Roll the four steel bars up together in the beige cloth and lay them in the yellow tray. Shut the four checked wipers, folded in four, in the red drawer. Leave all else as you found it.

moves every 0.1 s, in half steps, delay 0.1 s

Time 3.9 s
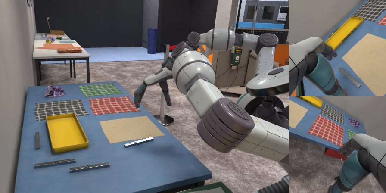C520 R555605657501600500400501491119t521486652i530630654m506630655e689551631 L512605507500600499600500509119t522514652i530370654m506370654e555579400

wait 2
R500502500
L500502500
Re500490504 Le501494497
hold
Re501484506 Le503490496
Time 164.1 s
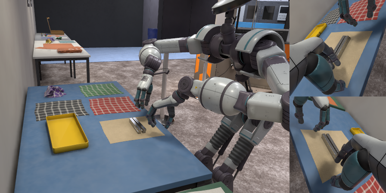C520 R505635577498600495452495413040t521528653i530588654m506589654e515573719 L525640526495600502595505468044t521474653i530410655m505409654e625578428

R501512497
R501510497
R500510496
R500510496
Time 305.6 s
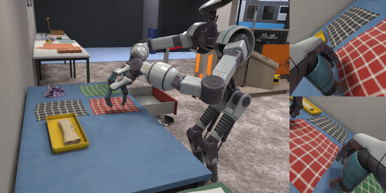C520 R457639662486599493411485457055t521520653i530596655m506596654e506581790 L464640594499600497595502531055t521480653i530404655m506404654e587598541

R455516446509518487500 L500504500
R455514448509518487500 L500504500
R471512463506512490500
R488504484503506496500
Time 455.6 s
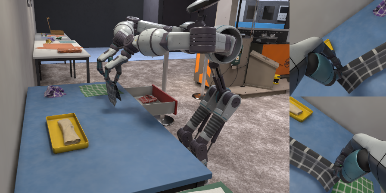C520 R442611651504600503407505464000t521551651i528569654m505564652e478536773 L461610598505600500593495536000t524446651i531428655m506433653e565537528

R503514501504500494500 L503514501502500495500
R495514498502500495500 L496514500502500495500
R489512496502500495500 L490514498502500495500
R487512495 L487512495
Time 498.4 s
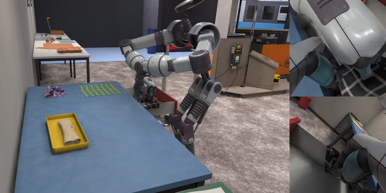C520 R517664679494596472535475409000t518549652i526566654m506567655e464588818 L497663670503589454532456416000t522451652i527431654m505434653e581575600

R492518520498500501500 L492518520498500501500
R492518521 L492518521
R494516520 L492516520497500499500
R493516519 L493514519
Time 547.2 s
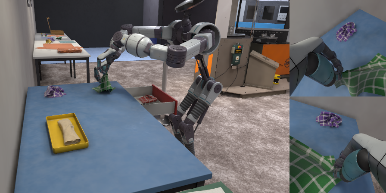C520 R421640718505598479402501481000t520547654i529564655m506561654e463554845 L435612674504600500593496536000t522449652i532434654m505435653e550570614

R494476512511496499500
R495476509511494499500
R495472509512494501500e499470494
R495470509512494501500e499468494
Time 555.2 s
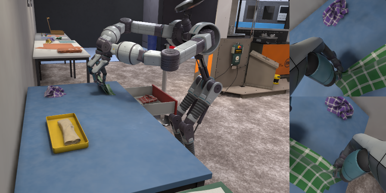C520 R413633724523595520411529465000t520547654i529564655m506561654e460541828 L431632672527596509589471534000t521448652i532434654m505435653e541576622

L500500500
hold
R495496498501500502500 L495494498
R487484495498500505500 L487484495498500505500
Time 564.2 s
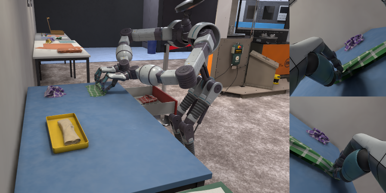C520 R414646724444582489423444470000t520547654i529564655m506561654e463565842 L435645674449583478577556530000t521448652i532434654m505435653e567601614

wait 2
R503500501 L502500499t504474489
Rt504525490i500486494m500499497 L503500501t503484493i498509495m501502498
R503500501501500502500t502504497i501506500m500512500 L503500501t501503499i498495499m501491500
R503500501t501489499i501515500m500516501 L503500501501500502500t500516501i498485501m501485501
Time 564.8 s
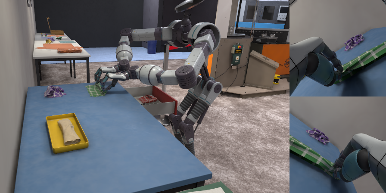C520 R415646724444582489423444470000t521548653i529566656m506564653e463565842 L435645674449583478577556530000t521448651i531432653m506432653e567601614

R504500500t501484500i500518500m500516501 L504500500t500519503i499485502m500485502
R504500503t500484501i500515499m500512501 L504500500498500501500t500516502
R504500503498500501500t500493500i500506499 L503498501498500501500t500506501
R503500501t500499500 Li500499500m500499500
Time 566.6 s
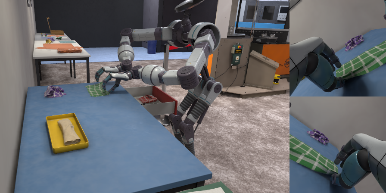C520 R421646727444582487424443470028t522533653i530582654m506583655e464566845 L441645676448582478577557529028t521467654i530417655m506418655e571602613

R521498508499498498500 L521498508
R522500509498498496500 L521498508
R522498509 L522498509501500497500
R522498509497500499500e503498512 L522498509
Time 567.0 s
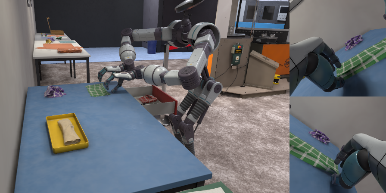C520 R426645728445583486423444470028t522533653i530582654m506583655e465566849 L446644678448583478577556529028t521467654i530417655m506418655e572601612

R524496509498498496500e503492512 L521494508501500497500
R521486508500498491500 L520486506503500492500
R520474508504498485500 L517474508507500486500
R518468509505498482500 L516470506507500481500
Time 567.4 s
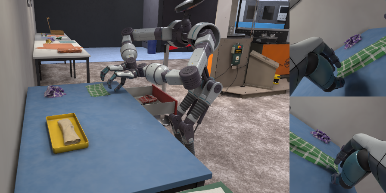C520 R431641731452587486419450468028t522533653i530582654m506583655e466563852 L451641680454587481581550531028t521467654i530417655m506418655e573599611

R521470508504498480500 L516470506505500482500e488466493
R519470507502500481500 L516470506505500482500
R516472506503500483500e503464512 L514472507506500484500
R511482504504498489500 L509484505504500489500i500501500
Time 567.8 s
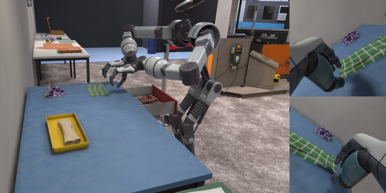C520 R435636732462592487414460467028t522533653i530582654m506583655e467556856 L454636681464592484586539533028t521467654i530417655m506418655e571593609

L502492499
hold
L500500500
hold
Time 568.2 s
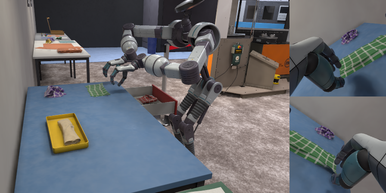C520 R436635732464593488414462466028t522533653i530582654m506583655e467554856 L454635681465593485586538533028t521467654i530418655m506418655e571593609

hold
R482496495506492488500t500496500i500504500m500504500 L492498497502510490500t500502500i500497500m500497500
R467492491510484480500t500493500i500508500m500507500 L485494496502522481500t500506500i500494500m500493500
R459486488513480476500t500490500i500510500m500510500 L480490494503526479500t500509500i500491500m500491500
R459490488513478476500t500491500i500509500m500509500e499446494 L480492496503528479500t500511500i500489500m500490500
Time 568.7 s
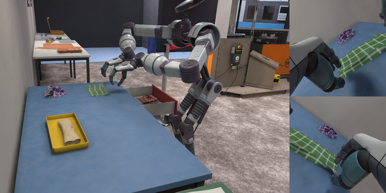C520 R432635731474596491414472458039t521528653i530588654m506588655e467548856 L453634681472595489592530524036t521470654i530414655m506413655e571587607

R459488488513478476500e497444484 L482490495503528479500
R461488488513478476500e495446476 L482490495505528478500
R461488488513478476500e494450468 L482490495505526478500
R461488488512480479500e492454460 L480490496504526480500
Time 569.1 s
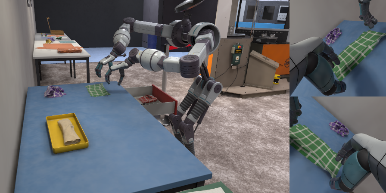C520 R424633729492600499419493442053t521521653i530595654m506595655e466537851 L450632680487599495599513506054t521479654i530405655m506405655e568579606

R465492483509476482500 L482496500503528483500
R471496481506472488500 L481498502501530488500e484476503
R474498479503470496500 L479496503502532495500e487476502
R477500480500468500500 L482498504501532497500e488486503
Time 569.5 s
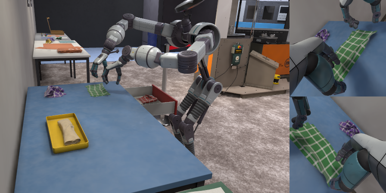C520 R417632725502600505432505427053t521521653i530595654m506595655e465532843 L446632680497600498599503484054t521479654i530404655m506405655e564574607

R479504479500466500500 L485504505499530498500
R478500477501466502500 L482502504499530498500
R478504477501466502500 L482504504498532496500
R478504477500466500500 L480504505499532498500
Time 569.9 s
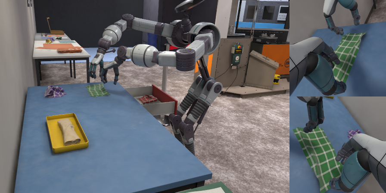C520 R412632719500600507455506411053t521521653i530595654m506595655e463536839 L442632681499600498591500459054t521479654i530404655m506405655e561573608

R479504479500466500500e491536480 L481502507499532498500
R481504478500466500500e490536474 L483502506501532497500
R481504478501466502500e491538471 L483502506500532496500
R478504477501466502500e491540467 L482504504498530496500
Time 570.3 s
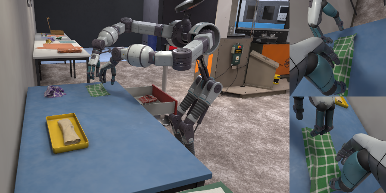C520 R408633715499600507476506403053t521521653i530595654m506595655e461544833 L438632682500600498580499440054t521479654i530404655m506405655e555573611

R480506476500468500500 L484506508499530498500
R484510476500468500500 L485510510499530498500
R494510469498470501500 L483510519500528500500
R505518464497474499500 L483516530500524500500
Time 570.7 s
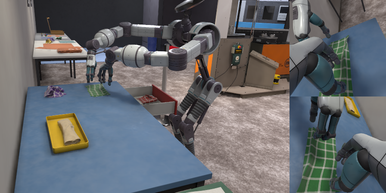C520 R405634710497600506501506400053t521521653i530595654m506595655e459553825 L435634684500600497564497424054t521479654i530404655m506405655e549575616

R512520461497476499500 L486520535502522499500
R511520464496476500500 L486520535503522501500e469512528
R511520462496476500500 L485520534503522501500
R511520464496476500500e498526454 L483518535501522502500
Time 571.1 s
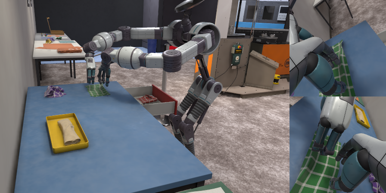C520 R407638702497600502519503402053t521521653i530595654m506595655e459561816 L431638692500600498550499414054t521479654i530404655m506405655e542579622

R512520461496476500500e499524452 L484520536501522502500
R511518464497478499500e502524453 L485518534503520501500
R508512479499486498500e501516469 L492512521
L498502505500504500500
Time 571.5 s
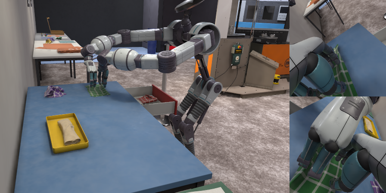C520 R410642694498600499536500407053t521521653i530595654m506595655e459565807 L428642699499600500536500407054t521479654i530404655m506405655e536582628

hold
L501498502
R500502500
hold
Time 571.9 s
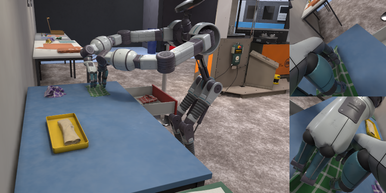C520 R410642693498600499536500407053t521521653i530595654m506595655e459565807 L428642699499600499536500407054t521479654i530404655m506405655e536582629

R497504499 L499502498
R497502499 L499502498
R500502500
hold
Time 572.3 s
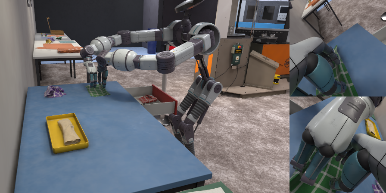C520 R410643693498600499536500407053t521521653i530595654m506595655e459566807 L428642699499600500536500407054t521479654i530404655m506405655e536582629

hold
hold
R498506501 L498506501
R497512504 L499512503
R497516504498500501500 L499516503501500502500
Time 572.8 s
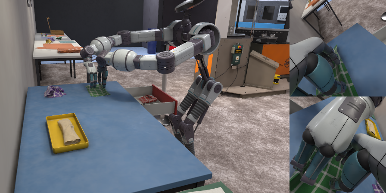C520 R410644694498600499536500407053t521521653i530595654m506595655e459566807 L427644699499600500536500407054t521479654i530404655m506405655e536583629

R497514504 L498516501
R498514501 L498514501
R500512500 L498512501
R500512500 L500512500
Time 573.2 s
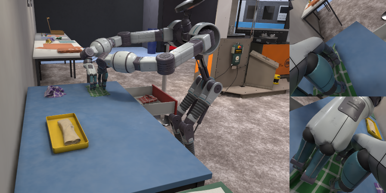C520 R409647694498600498536499407053t521521653i530595654m506595655e459569807 L427647700498600500536501407054t521479654i530404655m506405655e536585630

R500510500 L500510500
R500510500 L500510500
R500510500 L500512500
Li500501500
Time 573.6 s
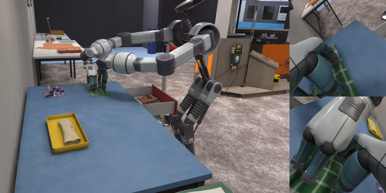C520 R409650694498600498536499407053t521521653i530595654m506595655e460570807 L427649700498600500536501407054t521480653i530405655m506405655e536586630

R500502500
hold
Lt500499500i500500499
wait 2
R500498500
R501498502 Li500500501
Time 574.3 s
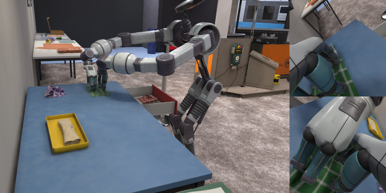C520 R409650694497600498536499407053t521521653i530595654m506595655e460570807 L427649699498600499536500407054t521479653i530405654m506405655e536586630

hold
R500500500
Lt500499499
hold
L500504500
R500502500 L500506500
Li500499500
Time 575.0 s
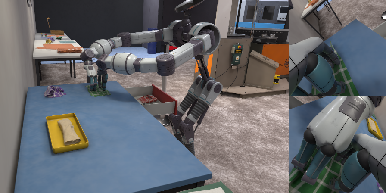C520 R409650694497600498536499407053t521521653i530595654m506595655e460570807 L427649700498600500536501407053t521479653i530405655m506405655e536586630

hold
Lt501500501
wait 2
R498502501 L500508500
R498504501 Li500499499
Lt500501500
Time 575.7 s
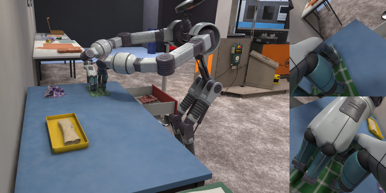C520 R409650694497600498536499407053t521521653i530595654m506595655e460570807 L427649700498600500536500407053t522479653i530405655m506405655e536586630

R499502498
hold
Rt500499500 Li500500501
hold
Lm500499500
hold
R497504499
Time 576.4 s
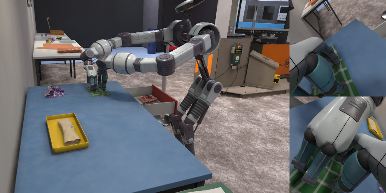C520 R409650694497600498536499407054t521521653i530595654m506595655e460570807 L427649700498600500536500407054t521479653i530405655m506404655e536586630

hold
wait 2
R498504501499500498500
R498506501 Lt500502501
hold
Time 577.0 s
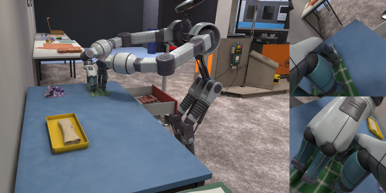C520 R409650694498600498536499407054t521521653i530595654m506595655e460571806 L427649700498600500536500407054t521479653i530405655m506404655e536586630

hold
R497508499t500500501 Lt500502500
hold
hold
R498510501
